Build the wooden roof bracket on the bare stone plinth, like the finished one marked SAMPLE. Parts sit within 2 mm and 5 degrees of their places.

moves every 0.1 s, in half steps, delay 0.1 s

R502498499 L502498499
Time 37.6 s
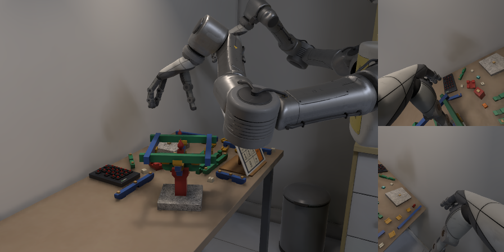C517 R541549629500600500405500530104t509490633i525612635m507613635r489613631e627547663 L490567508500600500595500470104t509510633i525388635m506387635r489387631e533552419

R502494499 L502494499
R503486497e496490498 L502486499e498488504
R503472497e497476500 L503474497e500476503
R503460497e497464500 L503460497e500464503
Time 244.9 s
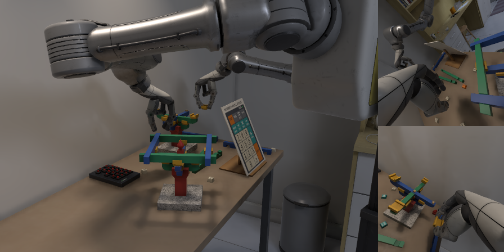C517 R510588600496600495414500551019t515531635i526565636m507567635r489546560e621556579 L480591528494599510414500448025t515470634i525428636m507429635r489456572e448522427

R413488499t501517496 L542526535504538502500
R445514499501502502500t501517495i499490497 L542528535503538500500
R475524498t501517495 L545528536503536500500
R496516498t501517495 L545528536504536502500
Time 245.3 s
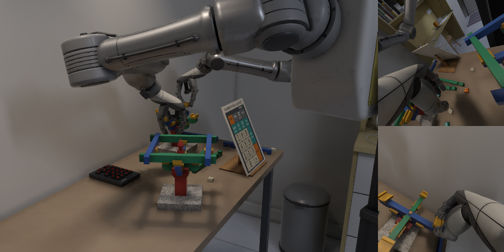C517 R496588600496600495414500552019t515531635i526565636m507567635r489546560e608554578 L487597535497599513404500471025t515470634i525428636m507429635r489456572e451527438

Rt500517495 L546528537504536502500
R504500499t500517495 L545530538506538501500
R502500499t501517495 L546532540506538501500e540524576
Rt501517495 L546536540504536502500e545522580
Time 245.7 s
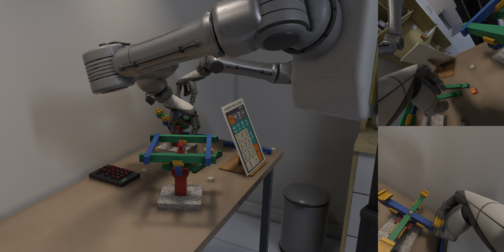C517 R496590600496600495414499552019t515531635i527565636m507567635r489546560e607555577 L498605545501598518400501503025t515470634i525428636m507429635r489456572e459534456

Rt501517495 L546540540503536500500e552524579
Rt501517495 L546548537504536499500
Rt501517495 L540550532506532501500
Rt501517496 L527548520503524500500
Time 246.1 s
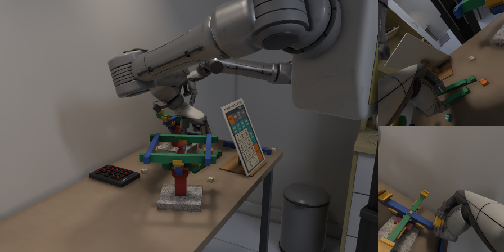C517 R496590600496600495414499552019t515531635i527565636m507567635r489546560e607555577 L507614552506598519404501526025t515470634i525428636m507429635r489456572e467538469

Rt501517496 L513538510501514502500
Rt501517496 L504518502
Rt501518495
Rt501518495
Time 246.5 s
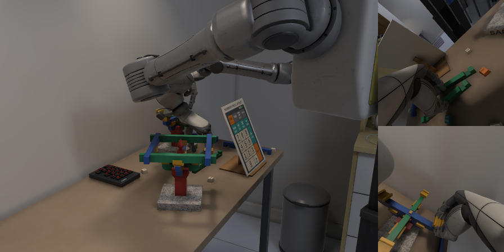C517 R496590600496600495414499552019t515531635i527565636m507567635r489546560e607555577 L509620555507598519406500535025t515470634i525428636m507429635r489456572e475543476

Rt501518495
Rt501517495 L502498499
Rt501517495
R500496497t501517495
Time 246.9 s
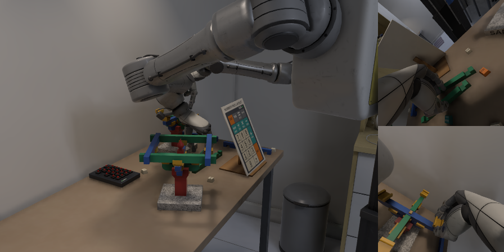C517 R496590600496600495414499552019t515531635i527565636m507567635r489546560e607555577 L510620555507598519406500535025t515470634i525428636m507429635r489456572e474543475

Rt501517495
Rt501517495
Rt501517495
Rt501517496
Rt501517496 Lt500499500i500503499m500501500
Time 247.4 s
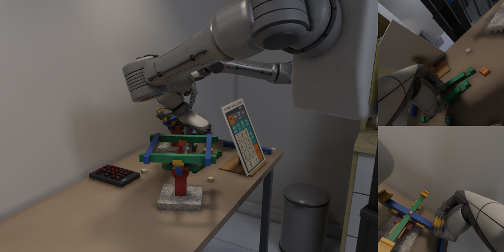C517 R496589600496600495414499552019t515531635i527565636m507567635r489546560e607555577 L510620555507598519406500535025t515470634i525428636m507429635r489456572e474543476

R503500497498502501500t501517496 L500508497t501495500i500507499m500505500
R504502499495502504500t501518495 L499520496
R504502499t501518495 L501522494m500505500
Rt501518495 L500518497t501497500i500504500m500505500
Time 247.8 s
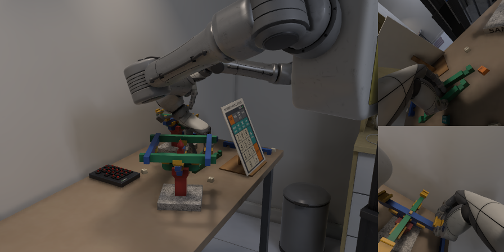C517 R497590600494600493415498553019t515531635i527565636m507567635r489546560e608556577 L509623555507598519406500535016t516466634i525435635m507433635r489456572e475544476

Rt501517495 L500510497500502500500t500497500i500504500m500505500
Rt501517495 Lt501497500i500504500m500505500
Rt501517495 Lt500498500i499500500m500501500
Rt501517495 Lt501492498i499502499m500502498r500500498
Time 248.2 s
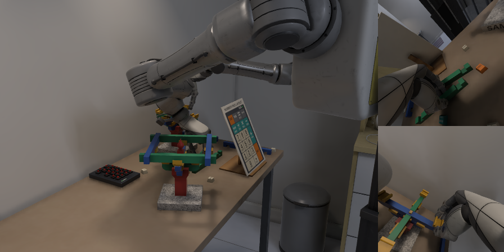C517 R497590600494600493415498553019t515531635i527565636m507567635r489546560e608556576 L509625555508598519407500536011t516465635i526438635m507438636r489456572e477546476

Rt501517495 Lt501487496i499504498m499505497r500500497
Rt501517496 Lt501486495i499506498m499506497r500500497
Rt501517496 L500498497t501486496i499507498m499508497r500500497
Rt501517496 Lt501487496r500500497
